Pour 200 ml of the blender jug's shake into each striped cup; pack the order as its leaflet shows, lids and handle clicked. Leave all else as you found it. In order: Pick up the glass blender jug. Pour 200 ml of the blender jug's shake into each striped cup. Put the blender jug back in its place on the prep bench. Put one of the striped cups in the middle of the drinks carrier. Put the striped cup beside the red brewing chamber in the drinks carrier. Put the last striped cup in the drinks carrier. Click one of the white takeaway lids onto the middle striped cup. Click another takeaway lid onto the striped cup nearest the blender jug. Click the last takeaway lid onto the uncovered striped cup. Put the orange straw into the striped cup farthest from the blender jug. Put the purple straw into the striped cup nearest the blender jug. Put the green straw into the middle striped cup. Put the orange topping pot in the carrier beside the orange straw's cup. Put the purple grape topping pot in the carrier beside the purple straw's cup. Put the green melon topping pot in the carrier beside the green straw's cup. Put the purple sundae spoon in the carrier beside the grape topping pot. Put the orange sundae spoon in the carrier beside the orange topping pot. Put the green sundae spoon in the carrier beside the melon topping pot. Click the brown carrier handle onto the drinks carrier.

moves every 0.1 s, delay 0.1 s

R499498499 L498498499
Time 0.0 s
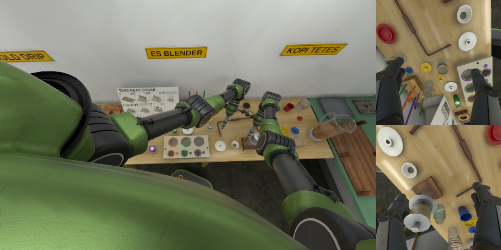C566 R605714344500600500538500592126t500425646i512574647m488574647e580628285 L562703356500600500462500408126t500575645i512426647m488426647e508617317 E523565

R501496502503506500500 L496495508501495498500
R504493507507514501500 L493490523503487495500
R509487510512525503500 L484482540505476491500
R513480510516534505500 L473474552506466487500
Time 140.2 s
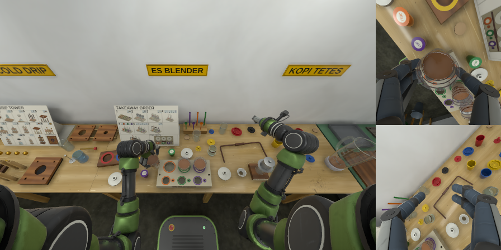C552 R591634355525573563576525440052t500465645i512534646m488534646e561658255 L455685334499600500560501580065t500542645i512460647m488460646e444659239 E500552

L546504502500512498500
L527502501
L513501500
hold
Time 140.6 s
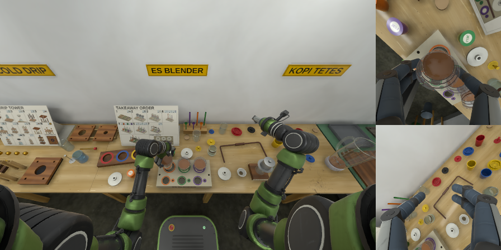C552 R591634355525573563576525440052t500465645i512534646m488534646e561658255 L470686335500600500570500571065t500542645i512460647m488460646e444659242 E500552

hold
hold
hold
hold
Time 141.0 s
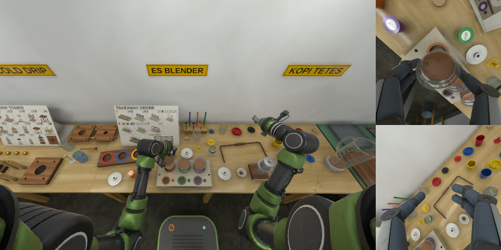C552 R591634355525573563576525440052t500465645i512534646m488534646e561658255 L471686335500600500570500571065t500542645i512460647m488460646e444659242 E500552

hold
L499499499
R499498498 L498499499
hold
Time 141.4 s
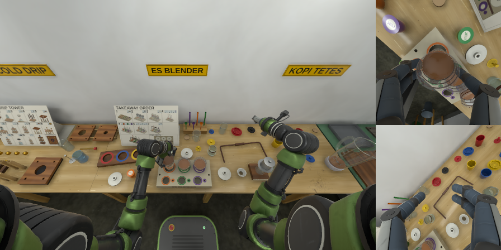C552 R591634355525573563576525440052t500465645i512534646m488534646e561658255 L471686335500600500570500571065t500542645i512460647m488460646e444659242 E500552

hold
R499499499 L499499499
hold
hold
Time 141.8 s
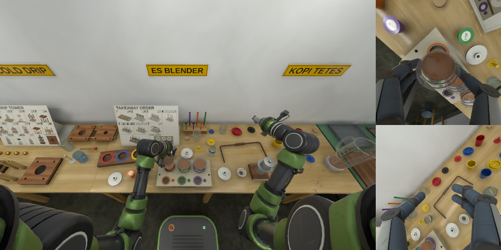C552 R591633355525573563576525440052t500465645i512534646m488534646e561658255 L470687335500600500570500571065t500542645i512460647m488460646e444659242 E500552

L499504499
L499509499501500501500
L499513499
L500513499
